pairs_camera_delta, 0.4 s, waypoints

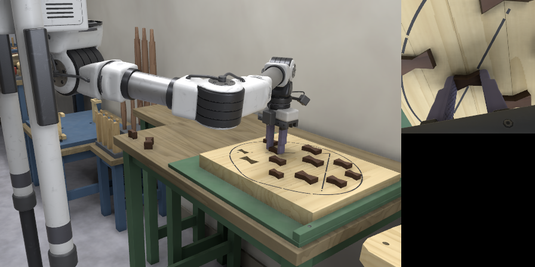R 214 39 1172, -1 95 33, 59 27 -76, 33. Base. Camera 485, 0 -95 -33

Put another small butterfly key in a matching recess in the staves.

position x=+0 y=+1 z=+0 grip=+15 | base forward=+0 left=+0 turn_left=+0.0
